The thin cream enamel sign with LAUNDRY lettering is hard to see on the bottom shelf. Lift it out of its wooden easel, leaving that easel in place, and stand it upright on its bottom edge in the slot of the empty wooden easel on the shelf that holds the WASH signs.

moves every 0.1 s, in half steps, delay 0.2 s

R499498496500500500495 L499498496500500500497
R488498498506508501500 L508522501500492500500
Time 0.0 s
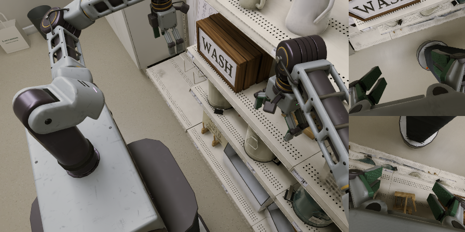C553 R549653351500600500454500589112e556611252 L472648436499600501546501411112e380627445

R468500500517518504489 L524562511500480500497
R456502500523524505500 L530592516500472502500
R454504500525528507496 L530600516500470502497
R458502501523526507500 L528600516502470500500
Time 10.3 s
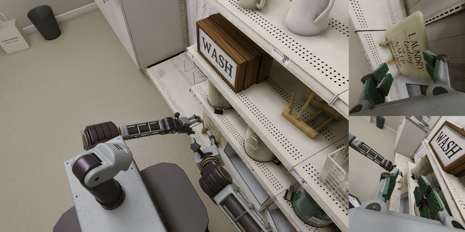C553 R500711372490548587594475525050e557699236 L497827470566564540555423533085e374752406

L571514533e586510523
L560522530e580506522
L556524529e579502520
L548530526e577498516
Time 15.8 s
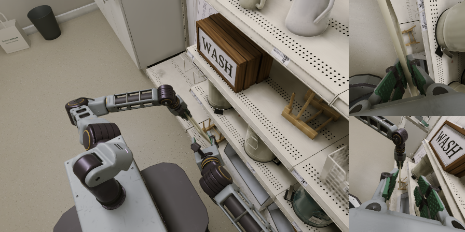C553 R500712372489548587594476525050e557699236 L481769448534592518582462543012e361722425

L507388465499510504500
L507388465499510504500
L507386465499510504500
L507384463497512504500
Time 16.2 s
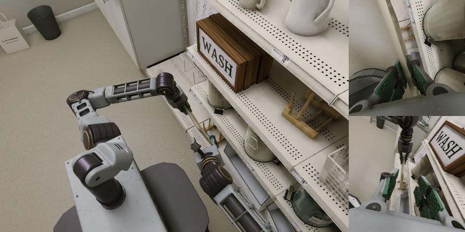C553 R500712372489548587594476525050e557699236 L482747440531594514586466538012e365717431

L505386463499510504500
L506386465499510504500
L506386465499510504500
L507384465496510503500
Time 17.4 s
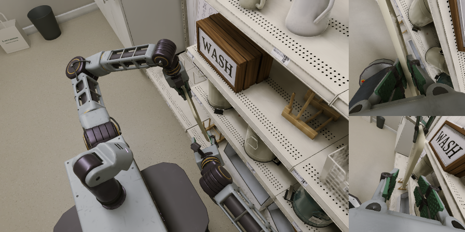C553 R500712372490549587594476525050e557699237 L484703426524597506594475525012e377681445

R495524573498502502495
R496522561
R495522551500500500494e495506553
R496520543e494508543 L499494496
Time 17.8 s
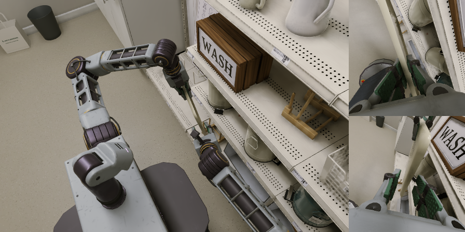C553 R499717388489551586594478525041e557702252 L484703426524597506594475525012e378680445

R495518537e491512539
R497512521
hold
hold
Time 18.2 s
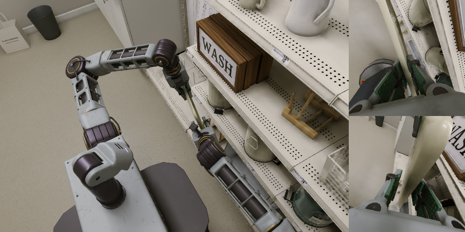C553 R498722397489551585594478526035e556705262 L484703426524597506594475525012e378680445

R497496496500500500465
hold
hold
hold
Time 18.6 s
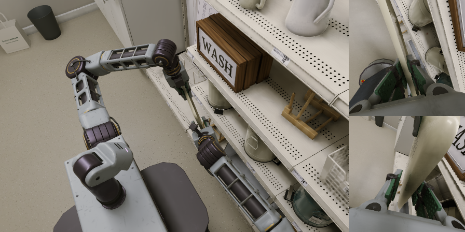C553 R498722397489551585594478526029e555705262 L484703426524597506594475525012e378680445

hold
hold
L497494496502498498500
hold
L500494498
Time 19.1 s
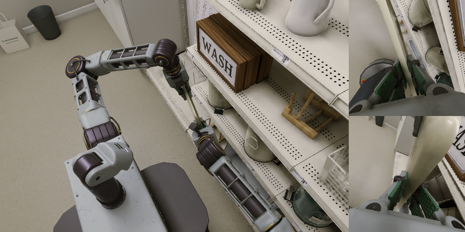C553 R498722397489551585594478526012e555705263 L484703426524597505594476525012e378680445

hold
hold
hold
L500496498502500498523
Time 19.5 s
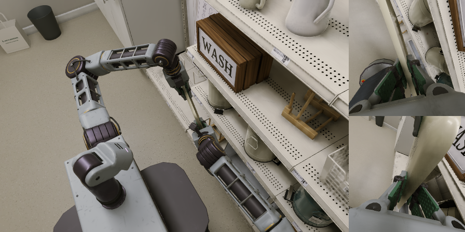C553 R498722397489551585594477526012e555705262 L484703426524597506594476525012e378680445

hold
hold
R500492498 L497498496
hold
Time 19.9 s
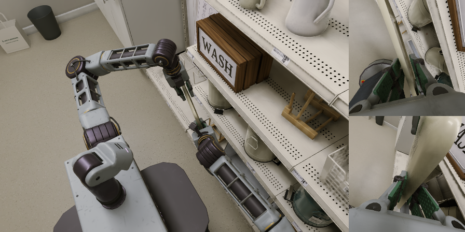C553 R498723397489552585594478526012e555705263 L484703426524597506594475525033e378680445

hold
L491474505500500500507
L476436519
L462422531502500498509
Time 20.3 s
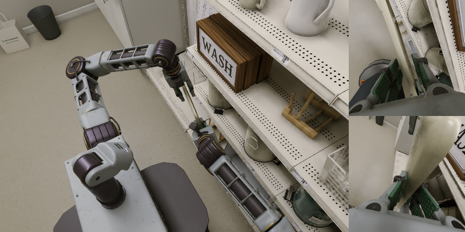C553 R498723397489552585594478526012e556704263 L484703426525597506593475525035e377681445

L449438541505500491500e485554494
R497488494504502501500 L440460550506498487500e482584488
R493462479504508501500 L433480557508498485500e477602479
R489434465504514503500 L431492557510498483500e474604469
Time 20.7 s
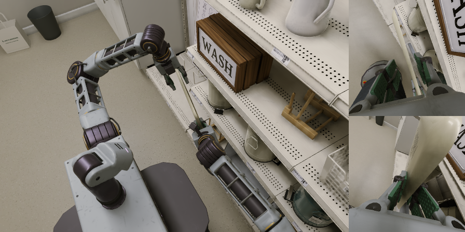C553 R498723397489552585594478526012e555704263 L476690433529595508592470524047e376686444

R486412453505518505500 L436504551510498485500e467584462
R485406447505520505500 L443516546511498489503e460566457
R485398444505520505500 L449526543509498491500e455552451
R485398444507522505500 L451530543507498491500e451544448
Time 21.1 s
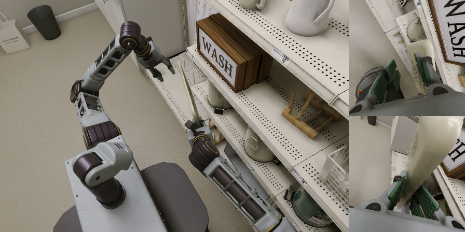C553 R496709390497552586597480515012e556701262 L463689445541590513587457523047e370707438

R489400443507524505500 L451534541507498493500e446536444
R493408446507526505500 L453538540507498493500e450530442
R501416449505530505500 L453538538505498493500e462536442
R508434457505534505500 L455538538505498493500e475542447
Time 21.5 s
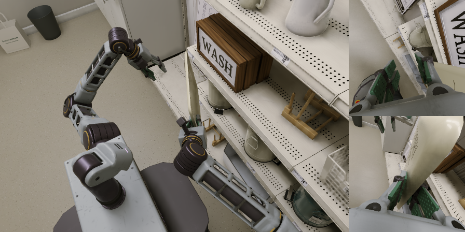C553 R493689378510550586599484498012e557692263 L453696454546587518584451522050e360718427

R515446462507538505500 L455540538505500493500
R519452461507538505500 L457542538505500493500
R523454463507538505500 L457540538505498493500
R523456463505538505500e490446515 L455538538505498493500
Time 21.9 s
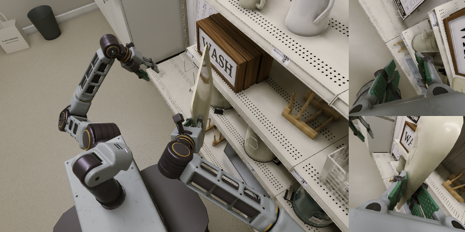C553 R495677370529550582595489473012e557681268 L444705463551583520581445520050e354727415

R526462464505540505500e488424502 L463530529
R526466468504540503500e486408488 L481512513
R533474474506540501500e481404478 L496500501
R535480477506538501500e479410475
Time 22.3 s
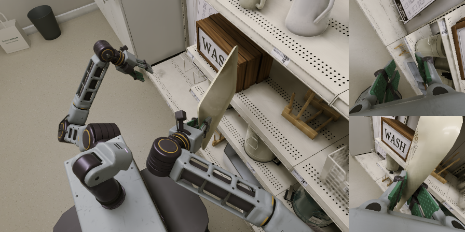C553 R500669363548551571585494447012e555669271 L437713470555581522579441519050e352734406

R538488479506538501500e475416475
R538492483506538501500e469420478
R540498485506538499500e465424480
R540498485504538499500e462428485
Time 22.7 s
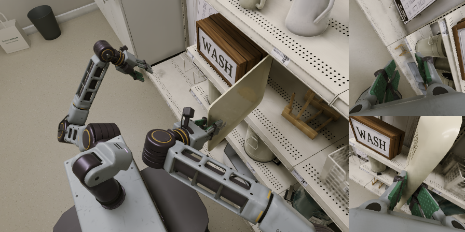C553 R508667359565551556566498425012e550650266 L437713470554581522579442520050e352734405

R530496486504530499500e468444490
R513496492e483472496
R501496496
hold
